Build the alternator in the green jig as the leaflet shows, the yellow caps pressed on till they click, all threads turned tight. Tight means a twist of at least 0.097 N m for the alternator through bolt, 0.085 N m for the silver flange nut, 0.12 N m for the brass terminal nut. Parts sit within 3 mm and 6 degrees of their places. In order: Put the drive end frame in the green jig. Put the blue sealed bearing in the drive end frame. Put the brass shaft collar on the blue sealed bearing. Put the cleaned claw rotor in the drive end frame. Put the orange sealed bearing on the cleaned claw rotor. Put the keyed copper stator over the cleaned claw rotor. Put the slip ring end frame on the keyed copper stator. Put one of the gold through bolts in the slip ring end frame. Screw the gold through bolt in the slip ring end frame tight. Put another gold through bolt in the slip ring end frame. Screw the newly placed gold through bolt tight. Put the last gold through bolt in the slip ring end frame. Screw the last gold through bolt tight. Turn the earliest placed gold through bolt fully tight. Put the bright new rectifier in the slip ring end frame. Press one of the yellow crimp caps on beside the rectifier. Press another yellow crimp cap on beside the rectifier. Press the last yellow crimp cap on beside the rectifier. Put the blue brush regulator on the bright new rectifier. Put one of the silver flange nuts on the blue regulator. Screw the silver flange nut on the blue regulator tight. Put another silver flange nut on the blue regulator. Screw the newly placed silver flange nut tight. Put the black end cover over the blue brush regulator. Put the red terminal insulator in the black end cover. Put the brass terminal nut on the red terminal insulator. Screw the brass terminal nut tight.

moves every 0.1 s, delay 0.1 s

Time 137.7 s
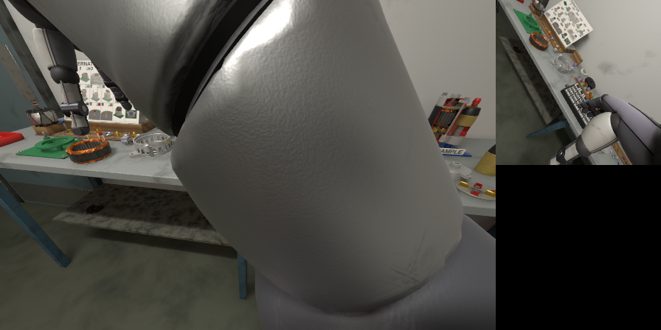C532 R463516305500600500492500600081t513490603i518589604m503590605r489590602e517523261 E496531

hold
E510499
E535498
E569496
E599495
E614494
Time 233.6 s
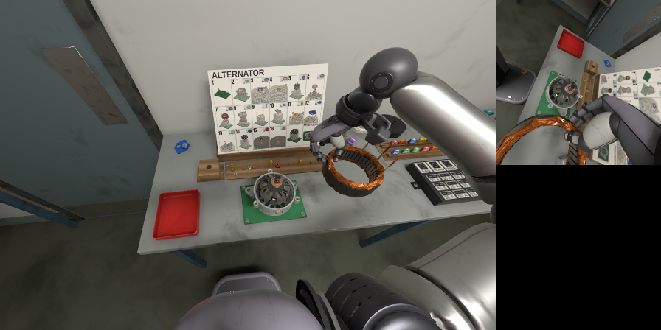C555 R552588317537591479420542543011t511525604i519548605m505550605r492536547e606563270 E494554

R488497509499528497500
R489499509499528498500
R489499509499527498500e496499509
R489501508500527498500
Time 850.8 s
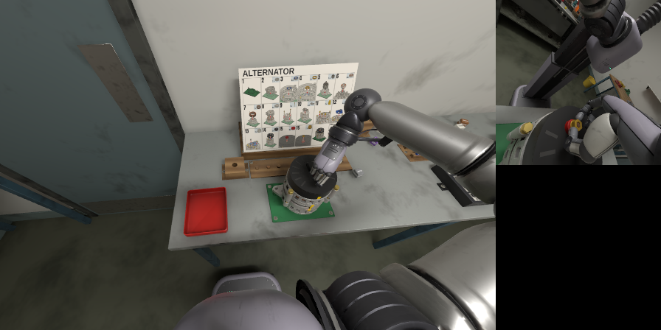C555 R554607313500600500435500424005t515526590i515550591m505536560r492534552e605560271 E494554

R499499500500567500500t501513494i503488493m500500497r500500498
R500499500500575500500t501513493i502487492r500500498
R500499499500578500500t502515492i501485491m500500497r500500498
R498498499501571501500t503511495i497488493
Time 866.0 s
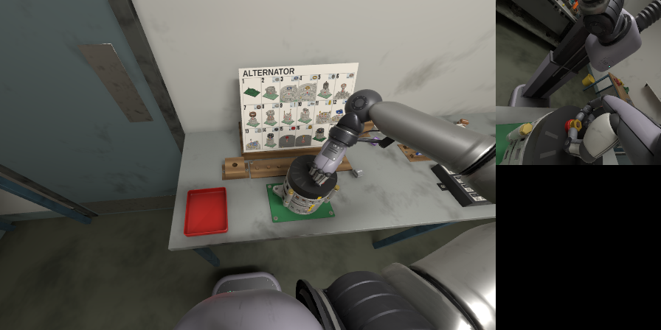C555 R554607313500600500436500423006t515524591i515551592m506536562r492534555e605558271 E494554

Rt501513493i503487492r500500497
R498499500501504500500m500500497
R499499500501525500500t501510496i502490495m500500497
R499499500501548500500t501511495i502490494r500500498
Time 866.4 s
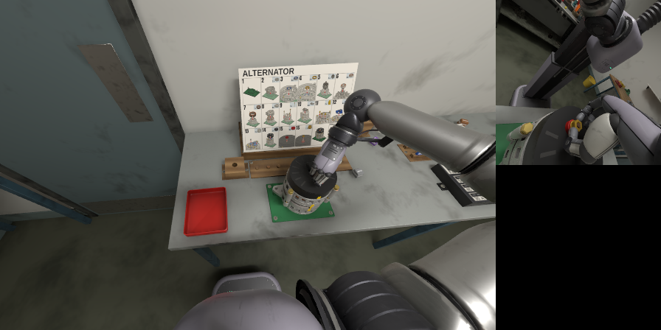C555 R554607313500600500435500424006t515525590i515550591m506536560r492534552e604558271 E494554

R499500500500567500500t501512494i503488493m500500497r500500498
R499500500500575501500r500500498
R499500500500578501500t501514493i503487492m500500497r500500498
R499499500500571502500t501511495i502489494
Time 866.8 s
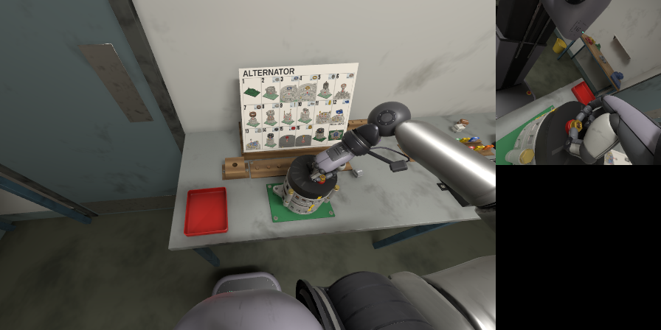C555 R554607314501600501401501483006t514525590i515550591m506536556r492534550e611569259 E494554

R499499499500530501500t501504498i501496498m500500501r500500501
R499499499500483501500t501499500i500501500
R499500499500445499500t501497500i500502500
R499500500500428499500t500496501i499503500
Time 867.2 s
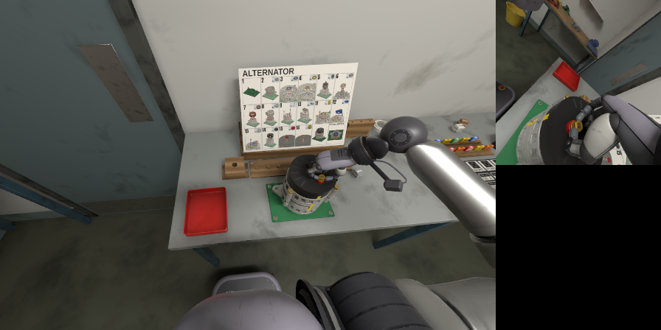C555 R554607314500600501401500511006t514525590i515551592m506536557r492534551e612581250 E494554

R499499500500423500500t500496500e479436555
R498499500499426500500t500505500i500495500m500500506r500500505
R497498500499446501500t501505500i501495500
R497499500i501495500
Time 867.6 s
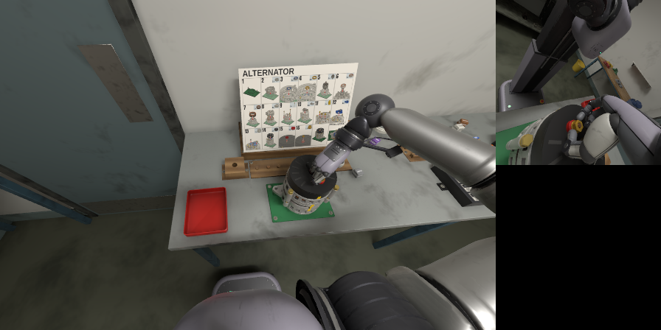C555 R554608313501600501424501435008t514524591i515551592m506536560r492534553e608561266 E494554

R498499500500488501500t500501498i500497498m499500501
Rt500508496i502492495m500500498r500500498
Rt501514493i503487491m500500497
R499499500500504499500t501515492i503486491
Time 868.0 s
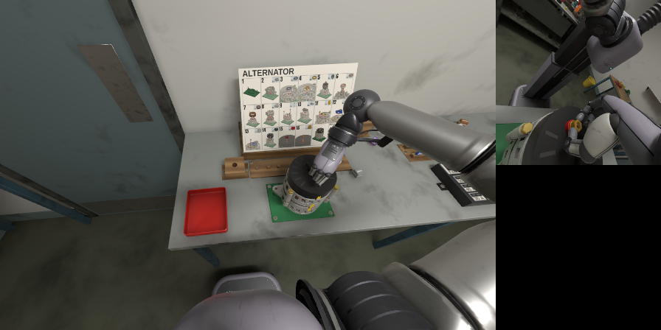C555 R553608313499600500437500422006t515525590i516550592m505536561r492534555e604557271 E494554

R499499500501525499500t501516492i503484491m500500497r500500498
R499499500501549500500r500500498
R500499500501567500500m500500497r500500498
R500500500500575501500m500500497r500500498
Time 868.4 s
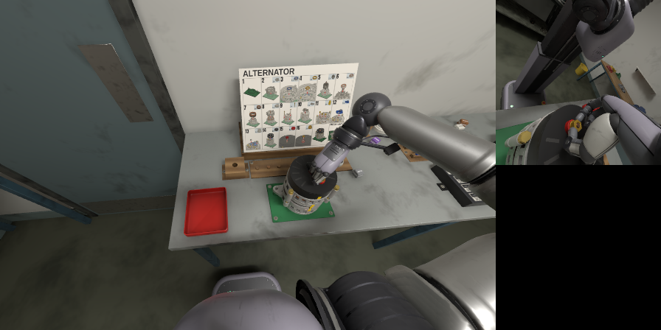C555 R554608313501600501417501445005t515525591i515550592m506536558r492534552e607560267 E494554

R500500500500577501500
R500500500500571502500t502512494i503488493
R500500499500531502500t501504498i501495498m500500501
R499500499500484501500t500499500i500501500r500500501
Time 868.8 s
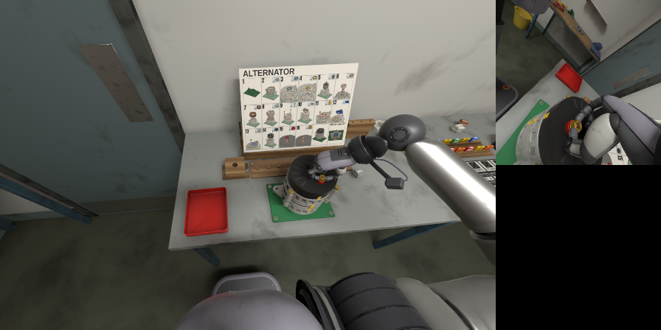C555 R554608314501600501402500522005t514525591i515550592m506536556r492534551e613580251 E494554

R499500499500445499500t500497500i500502500
R499499500500428499500t500496500i500503499e488432549
R499499500499423500500t500495500i500504500
R497499500499426500500t500498500
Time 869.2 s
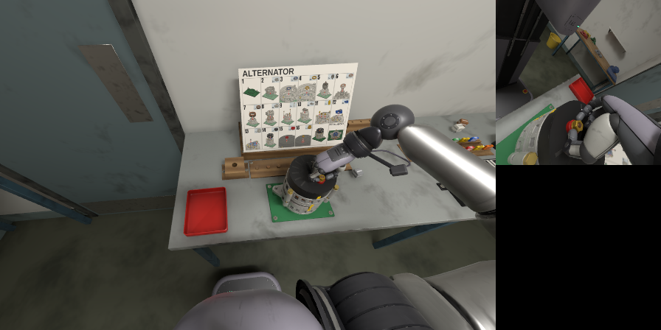C555 R554608313501600501404501471010t514522591i515553592m506536557r492534551e611571257 E494554

R497499500499446501500t500501500i499504500m500500501r500500501
R497499500500469501500i499502500m500500503r500500502
Rm500500504r500500503
Rm500500504
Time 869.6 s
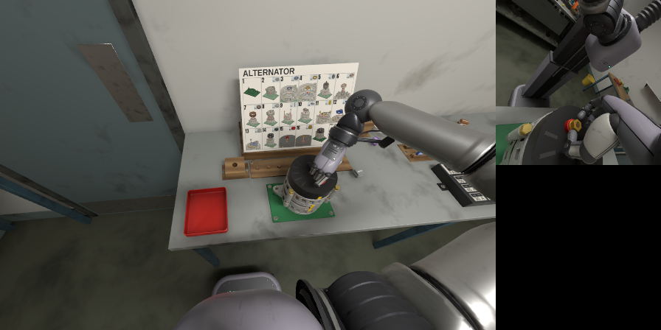C555 R554607313500600500436500423012t514522591i514557592m506536559r492534553e605557270 E494554

Rr500500502
Rt501500500
R499499500500496499500m500500501
R499499499500489499500
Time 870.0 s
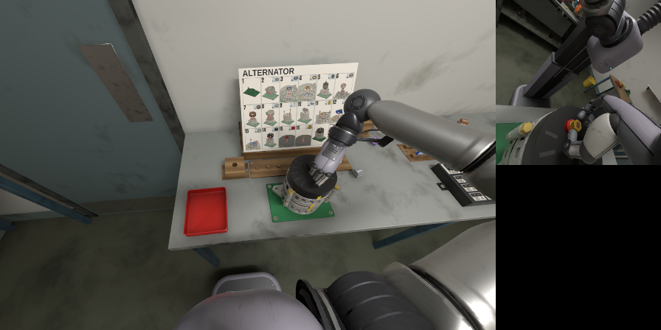C555 R553607313500600501437500422012t514522591i514557592m506536562r492534555e604556271 E494554

R499499499499486499500t500505500i501494500
R499500499499489500500
R499500500i501494500
R499500499500498500500t500498499i501494499
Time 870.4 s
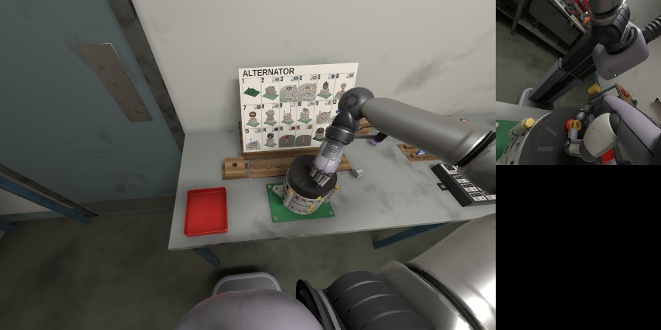C555 R554607313500600500447500415007t515525591i515552592m506536562r492534555e602555273 E494554

Rt500501498i500497498
Rt501507496i502491495m500500498r500500498
R499499500t501515494i502488492m500500497
Rt502516493i503487492r500500497
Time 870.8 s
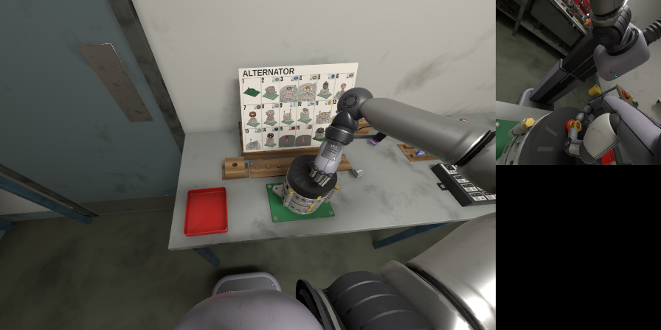C555 R554607313500600500448500415006t515524590i516550592m506536561r492534554e602554274 E494554

R499499500500511500500t502517492i501485491m500500497
R500499499501530500500t502515493i499486492m500500497r500500498
R499500500501549500500i503485491r500500498
R499500500501560500500t502511494i502488493m500500497r500500498
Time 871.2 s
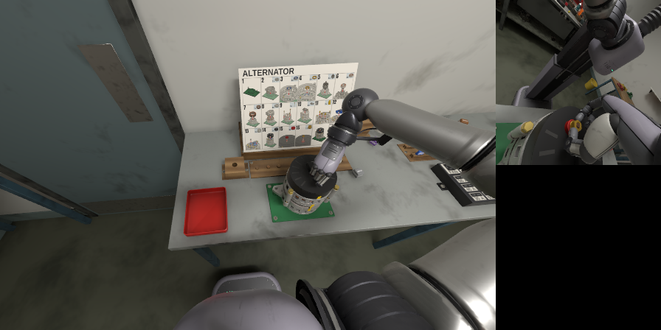C555 R554607313500600500434500425005t514525591i516550592m506536557r492534552e603556272 E494554

R499500500500564500500t502508497i501492496r500500498
R499500500500564501500t502509496i502490495m500500497r500500498
R499500500500565501500t502511495i502489494r500500498
R500500500500565501500t503513494i503487493m500501498e505561460
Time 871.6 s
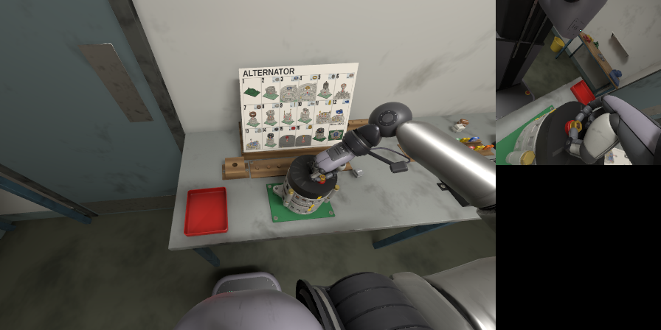C555 R554607313501600500401501484006t514525591i515550592m506536554r492534549e611569258 E494554

R500499500500542501500t501507498i501493497m500501500
R499500499500499500500t501500500i500499500m500500501r500500501
R499500499500458499500t500498500i500501500
R499500499500433499500t500496500i500503500
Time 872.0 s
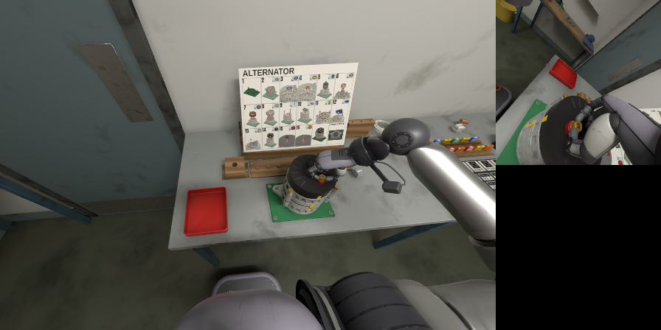C555 R554607314500600500402500520006t514525591i515551593m506537554r492534549e613583249 E494554

R499499500499424500500t499495500i499504499
R499499501499422500500t499497500
R498499500499435501500t501505499i501494499m500500508r500500506
R497499500500458501500t501505500i501494500
